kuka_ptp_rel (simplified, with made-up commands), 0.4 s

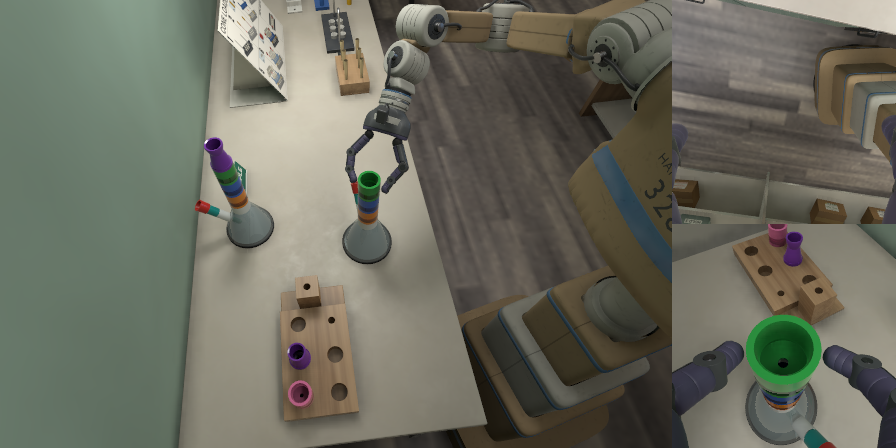R joints -7 63 21 110 -68 7 146, 392 -379 249, 53 56 -64, 71 -70 -1, 53, tips 0 -35 146, 0 34 146. L joints 154 4 119 75 84 69 -65, 335 463 528, 0 0 -100, 0 -100 0, 126, tips 0 75 146, 0 -74 147. Torso joints 585. Base. Camera 594 71 888, -14 -51 -85, -94 34 -5

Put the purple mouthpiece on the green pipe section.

R: PTP_REL {A1 9.53, A2 -0.48, A3 -9.95, A4 1.25, A5 2.02, A6 -5.03, A7 4.85}
R: GRIP(50.5)
R: SET_thumb({thumb_x 0.0, thumb_y 2.6, thumb_z 0.0})
R: SET_index({index_x 0.0, index_y -4.1, index_z -0.4})
L: PTP_REL {A1 -0.03, A2 0.04, A3 0.07, A4 -0.07, A5 -0.03, A6 0.02, A7 0.05}
